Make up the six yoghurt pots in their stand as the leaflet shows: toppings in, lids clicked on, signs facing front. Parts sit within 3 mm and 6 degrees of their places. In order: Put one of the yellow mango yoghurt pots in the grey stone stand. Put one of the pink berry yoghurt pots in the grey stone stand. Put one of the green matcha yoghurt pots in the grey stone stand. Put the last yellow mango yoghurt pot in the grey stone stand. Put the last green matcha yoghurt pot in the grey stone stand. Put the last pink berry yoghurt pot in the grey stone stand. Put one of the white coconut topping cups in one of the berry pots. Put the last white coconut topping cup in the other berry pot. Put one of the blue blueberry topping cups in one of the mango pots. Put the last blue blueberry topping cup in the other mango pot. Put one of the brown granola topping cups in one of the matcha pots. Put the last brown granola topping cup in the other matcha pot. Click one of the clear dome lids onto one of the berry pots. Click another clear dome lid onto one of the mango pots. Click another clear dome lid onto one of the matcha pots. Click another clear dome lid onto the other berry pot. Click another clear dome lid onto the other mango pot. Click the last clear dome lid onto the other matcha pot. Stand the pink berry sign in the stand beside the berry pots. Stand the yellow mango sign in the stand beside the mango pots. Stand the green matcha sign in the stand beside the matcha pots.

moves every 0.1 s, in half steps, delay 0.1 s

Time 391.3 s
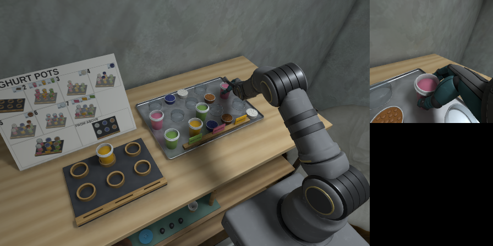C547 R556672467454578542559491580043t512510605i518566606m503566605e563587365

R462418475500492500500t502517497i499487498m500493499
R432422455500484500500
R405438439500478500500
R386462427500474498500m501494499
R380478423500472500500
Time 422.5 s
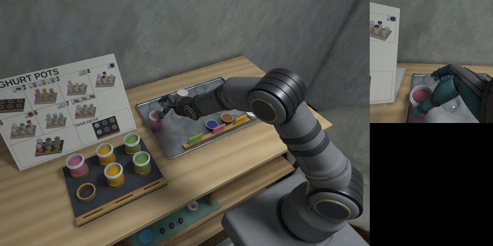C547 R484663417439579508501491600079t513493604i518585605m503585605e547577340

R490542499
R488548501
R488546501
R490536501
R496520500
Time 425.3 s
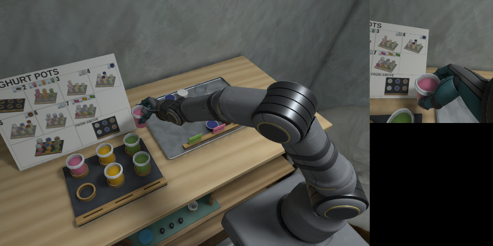C547 R467650395438578501491491599041t512510604i518565605m503564605e545572323

R416492372500478500500
R416492372500478500500
R418492374500478500500
R418494374500478500500
R420504378498478502500
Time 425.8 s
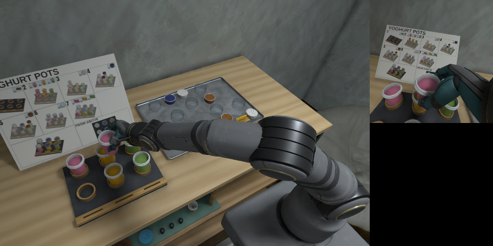C547 R445649362439579490472491595041t512510604i518565605m503564605e540578304

R425520387498480502500
R448552420500486500500
R470576454500492500500
R489576483
R498558496
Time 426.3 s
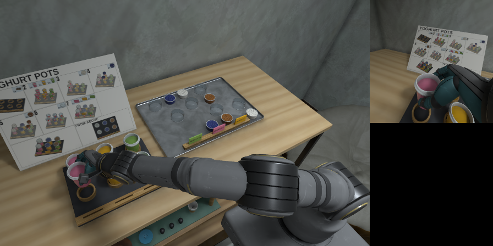C547 R431659341441579482461491591041t513510604i518565605m503564605e533589298

R502532502
hold
hold
R502498502
hold
hold
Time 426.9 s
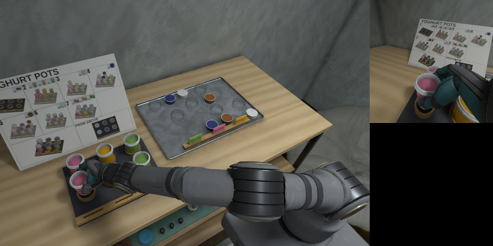C547 R431665341441579482460491591041t513510604i518565605m503564605e532591299

R502506502498500498500
R502514504496500496500
R500524504496500496500
R500526504496500498500
R502526502
R502524502
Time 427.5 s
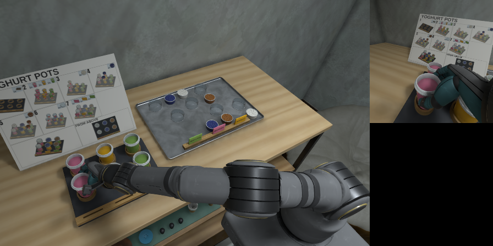C547 R431669341442579480460494592041t513510605i518565605m503564605e531592300

hold
R502506500
hold
hold
Rt501509499i499494499m501497499
Rt499500500i500499500m500499500
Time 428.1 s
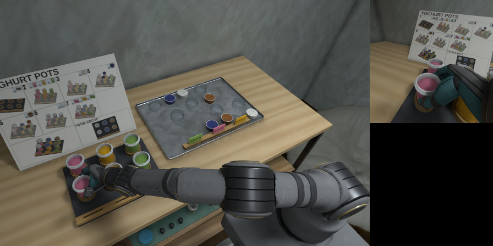C547 R431672342442579480460494592042t513511605i518566605m503565605e530594301

R502500502500502500500t500499500i500501500m500501500
Rt500498500i500501500m500501500
R502500500500502500500t500498500i500502500m500502500
R502496500t500497500i500502500m500503500
R504480504500502500500t500493500i500509500m500510500
R509458507t500488500i499514500m500514500
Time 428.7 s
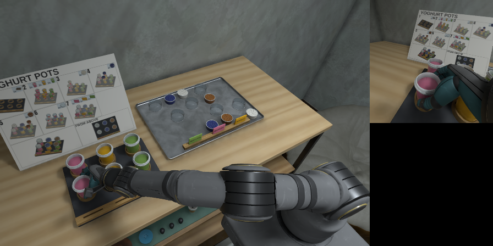C547 R431672341442579481461494592048t513507605i519569605m503568605e530594300

R522430520500504500500m500513500
R535412539500508498500
R556418572500514496500
R570438599500520496500
R581472620500526494500
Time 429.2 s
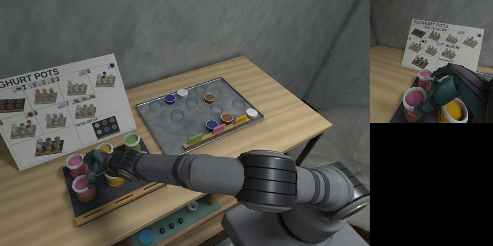C547 R439656351442580484468495594074t513496605i518582605m503582605e537581302

R584496628500528494500
R584512630500530494500
R584516632500530494500
R584518632500530494500
R582518632500528494500
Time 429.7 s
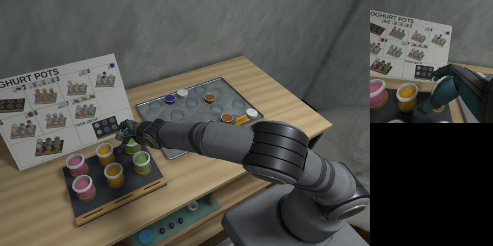C547 R458656381443582497490496599074t513496605i518582605m503582605e538578312

R582518632498528494500
R580518632498528494500
R580518632498530496500
R579518634500530496500
R577518635498530496500
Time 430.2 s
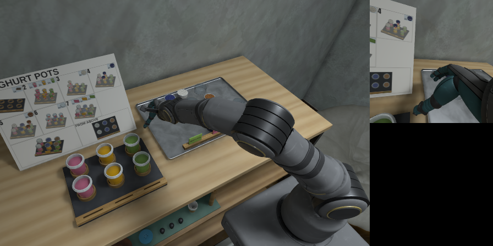C547 R477661412447585509513498599074t513496605i518582605m503582605e537582328

R575516635498528496500e498540578
R575516635498528496500e502546582
R575518637498528494500
R573518635498528496500
R568520631498528496500
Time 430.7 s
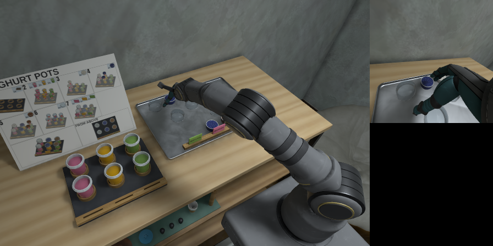C547 R495665444454587518535499594074t513496605i518582605m503582605e537594347

R561526618498526498500
R550536596500520498500
R531542558500512498500
R512542525
R500528504
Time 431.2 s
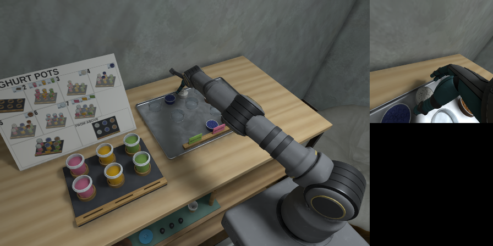C547 R507673466460589523550500587074t513496605i518583605m503582605e542612361

hold
hold
hold
R502508498t500503500i500498500m500498500
R502518496t500503501i500497501m500499500
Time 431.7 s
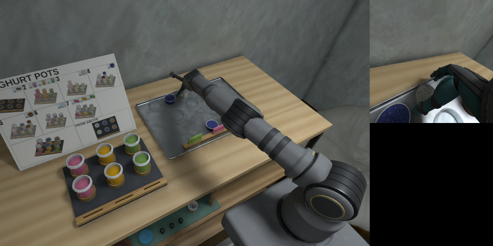C547 R506676466460588524550500587073t513496605i518582605m503582605e542613361

R502526494t500509501i500493501m500497500
R500524496t499501500i500498500m500499500
R500516500t500507500i500495500m500497500
Rt500497499i500503499m501500500
Rt500497499i500503500
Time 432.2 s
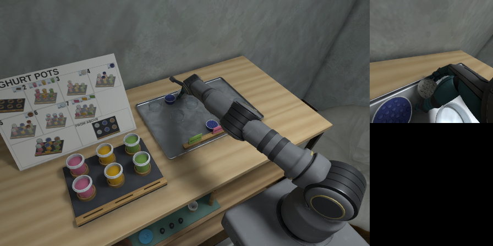C547 R506681466460588524550500587062t513503605i518576606m503579605e542616361

R502498500500500502500m500501500
hold
hold
Rt500503500i500498500m500497500
R502500500500502500500t500509500i500492500m500491500
Rt500513500i500489500m500488500
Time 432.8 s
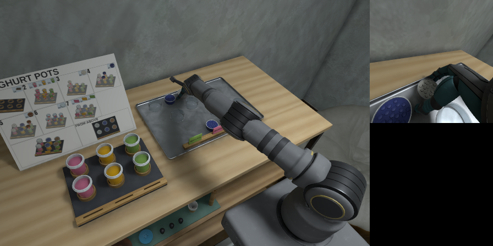C547 R506681466459588524550500587066t513500604i518579606m503578605e542616361

Rt500512500i500489500m500488500
Rt500511500i500489500m500488500
R500498500500502500500t500503500i500489500m500494500
Rt500502500i500500499m500500499
R500496500t500508499i500499499m500500499
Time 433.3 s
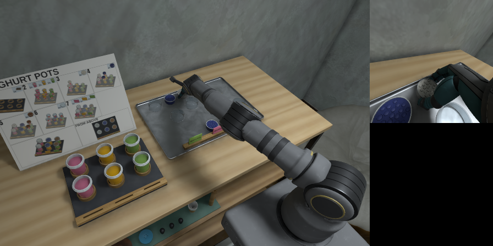C547 R506681465459588524551500586045t513508605i518566606m503566606e542616361

R500482500t500514498i500498499m500499499
R498462496i500495500
R489438483500496500500i499492500m500495500
R475420466500490500500m500494499
R451418440500482500500t501510499
